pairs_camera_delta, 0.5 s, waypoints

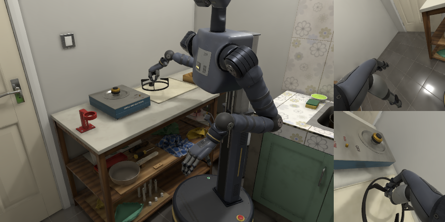R -94 -221 1819, -4 84 54, -99 -9 6, 0, tips 15 39 124, 24 51 126, 6 52 125, -10 42 56, -22 42 51. L 124 229 1031, 2 90 44, 93 -17 32, 96, tips 15 12 123, 21 -106 124, 4 -106 125, -13 -107 122, -28 -104 102. Base. Camera 729, -2 -90 -44

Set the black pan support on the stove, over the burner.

R: position x=-22 y=-76 z=-48 rotation rx=+0.3 ry=+5.8 rz=+2.6 thumb thumb_x=+9 thumb_y=+48 thumb_z=-35 index index_x=-8 index_y=-26 index_z=-16 middle middle_x=-3 middle_y=-25 middle_z=-17 ring ring_x=+0 ring_y=+0 ring_z=+0 little little_x=+1 little_y=-1 little_z=+1 | L: position x=+0 y=+0 z=-1
